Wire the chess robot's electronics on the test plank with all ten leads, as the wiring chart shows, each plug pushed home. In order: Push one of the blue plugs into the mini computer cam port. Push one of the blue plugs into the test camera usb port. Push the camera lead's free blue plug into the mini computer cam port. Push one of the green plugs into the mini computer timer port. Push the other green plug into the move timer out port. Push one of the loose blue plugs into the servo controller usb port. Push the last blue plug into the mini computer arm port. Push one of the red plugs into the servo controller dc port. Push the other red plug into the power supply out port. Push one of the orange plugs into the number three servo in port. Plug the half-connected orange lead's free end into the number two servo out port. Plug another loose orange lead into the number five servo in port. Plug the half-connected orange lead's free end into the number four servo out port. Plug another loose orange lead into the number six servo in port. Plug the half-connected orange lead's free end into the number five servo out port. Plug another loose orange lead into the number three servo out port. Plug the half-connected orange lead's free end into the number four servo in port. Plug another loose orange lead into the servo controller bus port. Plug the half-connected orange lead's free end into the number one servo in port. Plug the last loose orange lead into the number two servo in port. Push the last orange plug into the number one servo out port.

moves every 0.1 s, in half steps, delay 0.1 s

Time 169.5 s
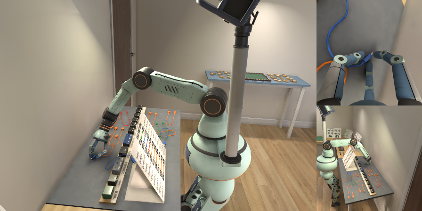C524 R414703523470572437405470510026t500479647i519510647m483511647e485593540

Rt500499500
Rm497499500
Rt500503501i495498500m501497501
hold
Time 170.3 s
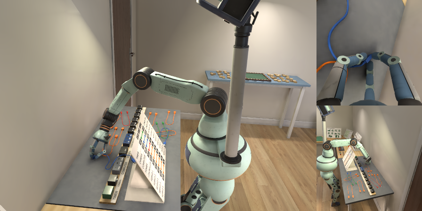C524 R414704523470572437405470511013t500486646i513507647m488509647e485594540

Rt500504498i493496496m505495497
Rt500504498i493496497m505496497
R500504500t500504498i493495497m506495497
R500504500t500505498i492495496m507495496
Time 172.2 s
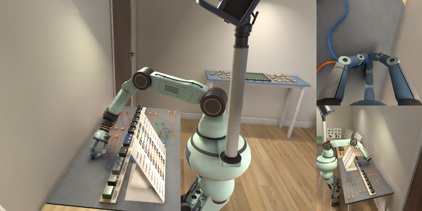C524 R414701523470572437405470511007t500488646i510505645m490507645e486589540

R513410495503510497500t500503499i496498498m504498498
R521408493505516495500m504497498
R528408489507520494500t500504498i495497497m505496497
R532408488507522494500t500505497i494496496m506496496
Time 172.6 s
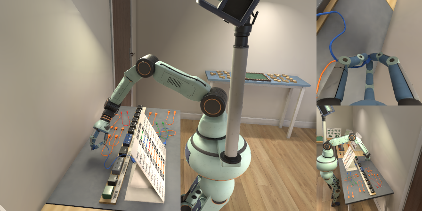C524 R417682522466574442406471519008t500488646i510505645m490507645e492567536

R532408488507522494500i493496496m507495496
R530410489507522494500
R531408491505522495500
R533410490505522495500
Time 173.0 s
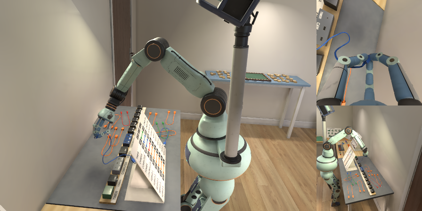C524 R424662519459578453410473534007t500488645i510505645m490507645e505546528

R533412492505522497500
R533410492505524497500
R535410492505524497500
R535410492506524499500
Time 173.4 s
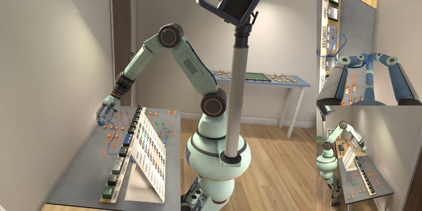C524 R431642518453580464417473548007t500488645i510505645m490507645e523530520

R533412492504524499500
R529412493504522499500
R525414494504522499500t500504498i495498497m504496497
R516448496502514500500t500505498i494497497m505495497
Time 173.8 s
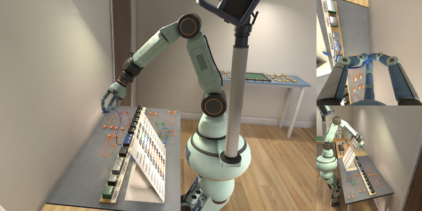C524 R439623517448582475426472561007t500488645i510505645m490507645e541521513

R506482499t500504498m504496497
R498500500t500503499i496499498m503497498
hold
hold
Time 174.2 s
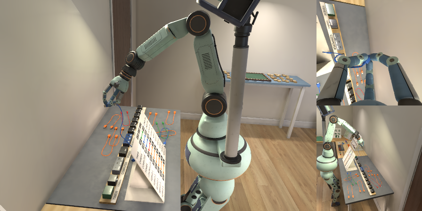C524 R440619516447582478429472564008t500488646i510505645m490506645e543520513

hold
hold
hold
hold
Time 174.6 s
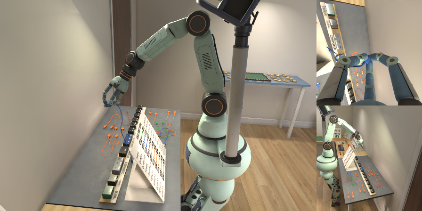C524 R440619516447582478429472564008t500488646i509506645m490506645e543520513

hold
Ri497498498
hold
hold
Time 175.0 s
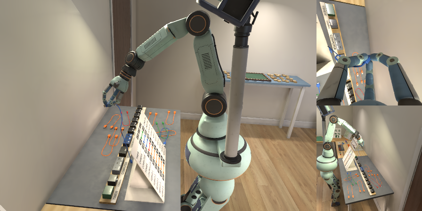C524 R440619516447582478429472564008t500488646i510506645m490506645e543520513

hold
hold
hold
hold
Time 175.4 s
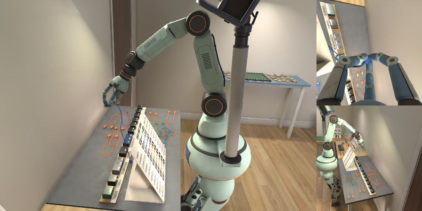C524 R440619516447582478429472564008t500488646i510505645m490506645e543520513

R507460496500508500500
R515420492500516502500
R514404489501518504500
R507404488501516504500
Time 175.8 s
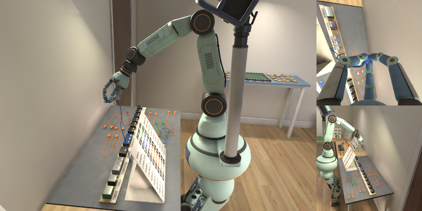C524 R442607516445581482434471569008t500488646i510505645m490506645e554517510

R499406486501516504500
R490410482499514504500
R478422466499514506500
R463436449499514506500
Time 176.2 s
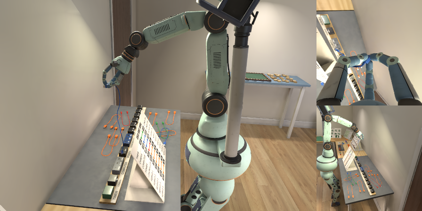C524 R441587512440579489444468576008t500488646i510505645m490506645e562516508

R450466436499514506500
R442492427499514506500i498498499m504496498
R439506424497514507500t499505498i497497499
R439512424497514507500t499506497i495497498m505495497
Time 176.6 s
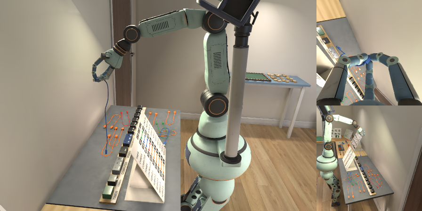C524 R430581498436577496454466582008t500488646i510505645m490506645e553517507

R442514425497514507500t499506497i494496497m506495497
R442514425498514509500t499506497m506495496
R440514426498514509500t499506497
R442514427498512509500t499506497
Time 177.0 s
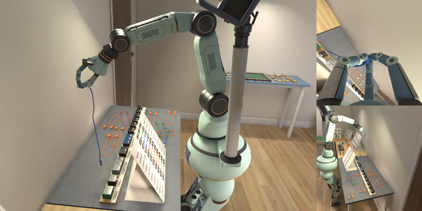C524 R417584482432574502465465587007t500488645i510505645m490506645e539521501

R451512440499510506500
R465508455499508506500
R482504475t499505498i496498498m505495498
Rt499503498i498499499m503496498
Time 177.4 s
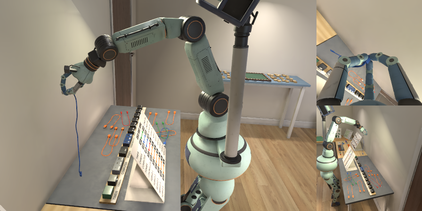C524 R407586471430571507473464589007t500488645i510505645m490506645e531526496

hold
R500500502t499504498
Rt499504498
hold
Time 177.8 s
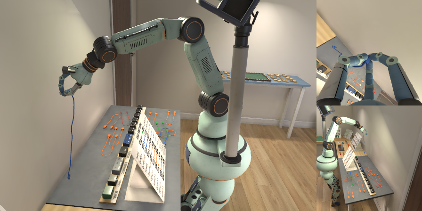C524 R407586470429570507473464589008t500487645i510505645m490506645e531526496

hold
hold
hold
hold
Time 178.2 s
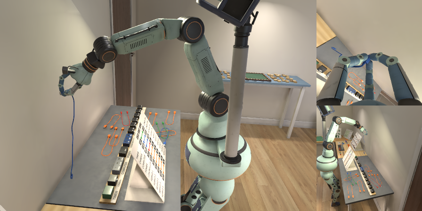C524 R407586470429570506473464589008t500487645i510505645m490506645e531526496

hold
hold
hold
hold
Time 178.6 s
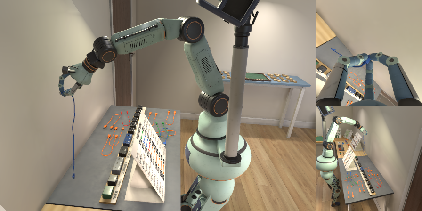C524 R407586470429570506473464589008t500487645i510505645m490506645e531526496

hold
hold
hold
hold
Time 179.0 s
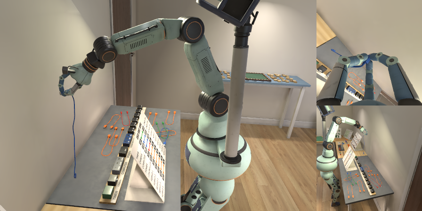C524 R407586470429570506473464589008t500487645i510505645m490506645e531526496

hold
hold
hold
hold
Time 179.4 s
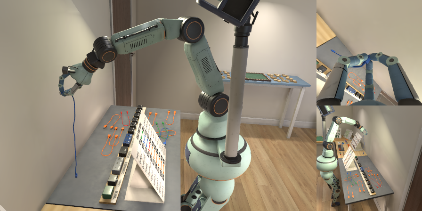C524 R407586470429570506473464589008t500487645i510505645m490506645e531526496

hold
hold
hold
hold
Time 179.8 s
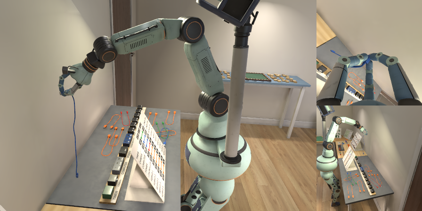C524 R407586470429570506473464589008t500487645i510505645m490506645e531526496

hold
hold
hold
hold
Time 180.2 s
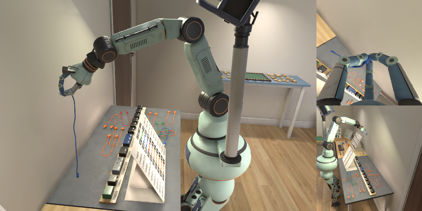C524 R407586470429570506473464589008t500487645i510505645m490506645e531526496

hold
hold
hold
hold
hold
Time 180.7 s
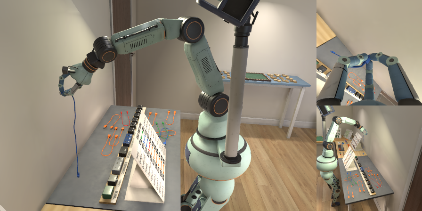C524 R407586470429570506473464589008t500487645i510505645m490506645e531526496

hold
hold
R500500500502498500500
R501502496507484496500
R501506494513468493500
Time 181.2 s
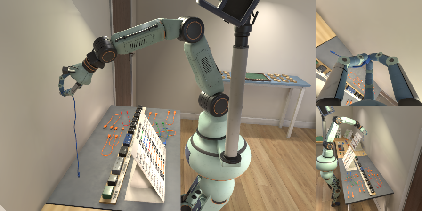C524 R407586470430571505468463587008t500487645i510505645m490506645e531526496

R502510491519454492500
R502512489522446491500t499505498i497499498m505495497
R501512487523442493500t499504498m504495497
R501512487521440493500t499505498i496498498m505495497
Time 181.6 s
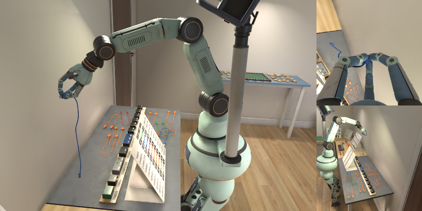C524 R408589467435576491436454562007t500488645i510505645m490506645e530526497

R503512487519438495500i495498497m506494496
R503512487518436500500t499506497i495497497
R501514487517434502500t499506497
R501514487515434505500t499506497
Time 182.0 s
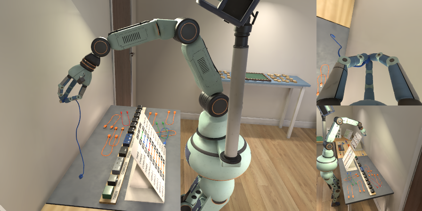C524 R409592464445579473417448519007t500488645i509505645m490506645e526528499

R502516489516432509500t499506497m507494496
R502520491515434511500
R503528495511442510500
R505540505509452504500t499505498i497498499m505495497
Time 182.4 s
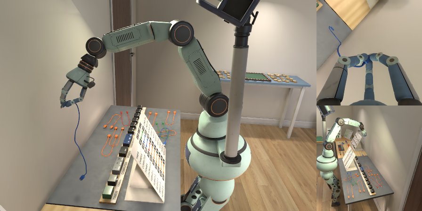C524 R409596461456579458422443474007t500488645i510505645m490506645e521531501

R504556528507472494500t499503499i498499500m504496498
R506570550507492486500i498499499
R506576562506500482500
R505574567506504482500t499504498
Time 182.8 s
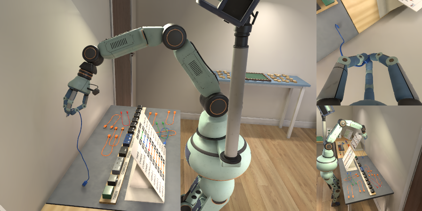C524 R411610470467584457422450462007t500487646i509505645m490506646e514535504

R505574565509510484500
R507576564511514485500
R507574564511520487500
R507576564512524489500t499504498i499500500
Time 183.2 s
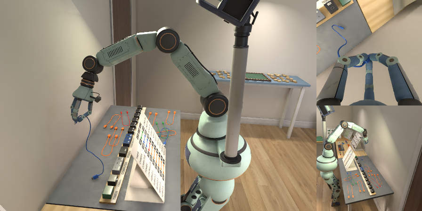C524 R412627484473590466413462468007t500487646i509505645m490506646e509539507

R507574564512524489500t499505498m505495497
R506574562512524491500t499506497i497498499m506494496
R507576564512526491500t499505497i498499499m505495496
R508572562511526493500i498498499m506494496
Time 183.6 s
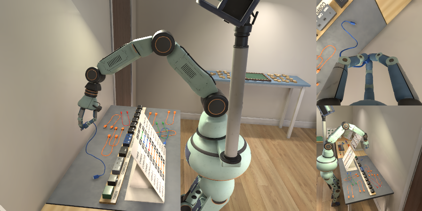C524 R413644499475594478406471482006t500488645i509505645m490506645e505543510

R506558550509520496500t499506497i497498498m507494495
R505546538507514496500t499506497
R502522518505508497500t499506497
R501508504t499504498i501500500m503496497
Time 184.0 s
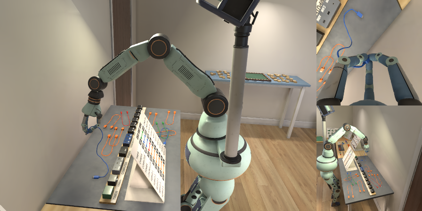C524 R414653508476596486404475492006t500488645i508504645m490506645e502547512

R500500500
hold
Rm504495498
hold
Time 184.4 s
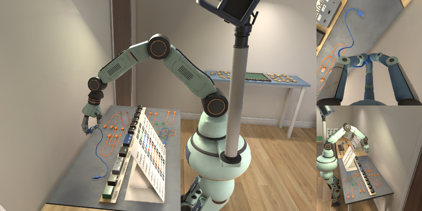C524 R414654508476596486404475492007t500488645i509505645m489506645e502547512

hold
hold
R498512517499512496500
R495524538498526492500
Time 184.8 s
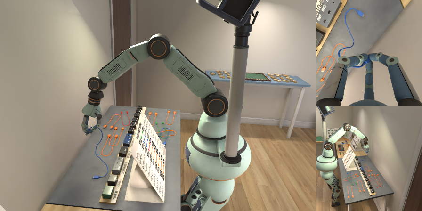C524 R414654509477596487403476495007t500488645i509504645m490506645e501547512

R490532554500534490500
R490538562501540487500
R492542563501544487500
R496542561503546487500
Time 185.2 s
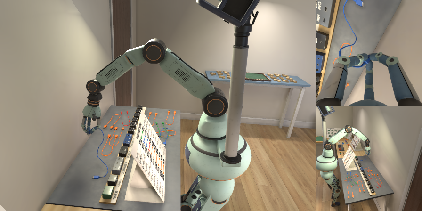C524 R412662522482598492404485524007t500488645i509504645m490506645e496555517

R503532540501550487500
R510522518499554488500
R514514505499558488500t499504498i499500500m505495496
R516512498499560488500
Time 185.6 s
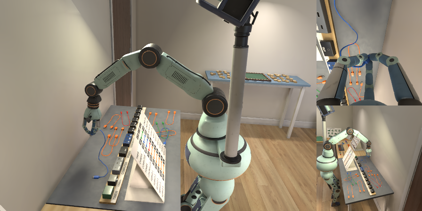C524 R414668528490599497420494560007t500488645i509504645m490506645e493560518

R516512498499558488500t499505498i498500499m506494496
R516512498501556487500t499506498i497499499
R514510499502548489500m507493496
R510508498503536493500t499506497
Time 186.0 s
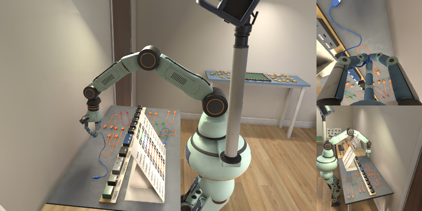C524 R418671527498600500451499587006t500488646i509505645m490506645e491562518

R506504499501518496500t499505497i499499499m506494496
R502500500500506498500t499504498i501500500m504495497
R500500500t499504498
Rt499504498
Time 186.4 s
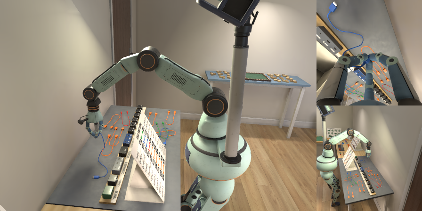C524 R419671527500600500458500591007t500488645i509505645m490506645e491562517

Rt499504498
R499496496500498502500
R498480482497488507500
R496462466496478511500
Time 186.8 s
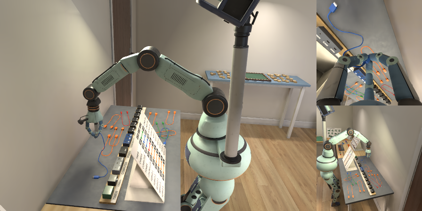C524 R418669526498600499455500589007t500488645i509505645m490506645e492560517

R495446452496468517500
R493438442495460522500
R492432438497458523500t499505498i499500500m505494497
R492432438499460523500i498499500m506494496
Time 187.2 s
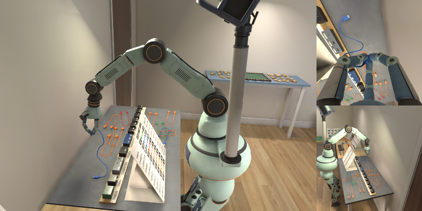C524 R416656513484599495432493573007t500488645i509505645m490506645e500549512

R492432438499460523500t499506497i497498499m507493495
R492432438502458524500t499506497
R490432439502458526500t499506497i498499499
R490432441504460526500t499506497
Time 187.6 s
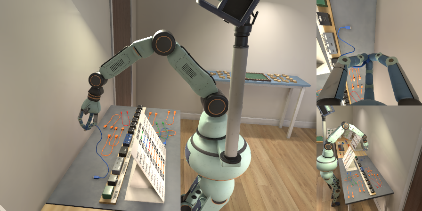C524 R414641500468594489416477549006t500488645i509504645m490506645e509539507

R490432441503460522500
R488430441502458518500t499506497i499500499m506493496
R487430444501458514500t499505498i500501500m505494497
R487428445501456512500t499504498i501501500m504495497
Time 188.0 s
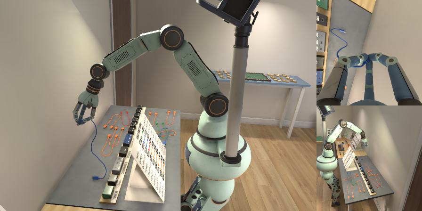C524 R412626487460589480409464521006t500488645i509505645m490506645e515534505

R487428445499454515500t499504498
R485430446499456515500t499505498
R485428446500456516500t499505497i499499499m505494496
R485430446500456516500t499506497i498498499m506493496
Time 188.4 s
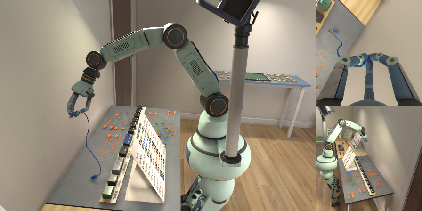C524 R409610474459585467412454490007t500488646i509505645m490506645e517533503

R484432440500456518500t499504498i500500501m504495497
R483436436504456516500t499505498
R480442431509454512500t499504498
R477450429512452507500
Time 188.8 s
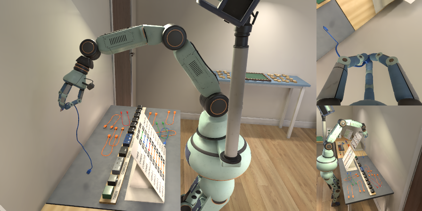C524 R405596460463582456426445460007t500488646i509505646m490506645e514536500

R480464441511460504500t499505497i499499499
R486476456507470504500t499506497i498498498m506494496
R493486479503484503500t499505498i499499499m505494497
R499496494t499504498i501500500m504495497
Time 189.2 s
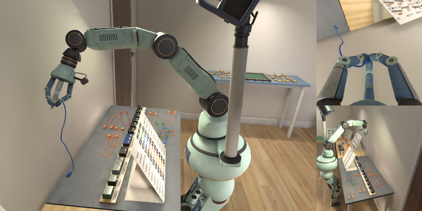C524 R403590451471584454439447441007t500488645i509504645m490506645e506543496

Rt499504498
R500500500
hold
hold
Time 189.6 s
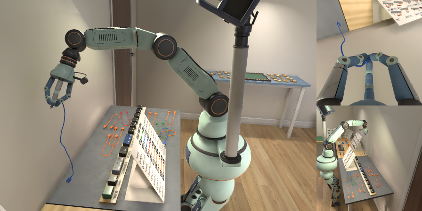C524 R403590451471584454439446441007t500487645i510505645m490506645e506543496

hold
hold
hold
hold
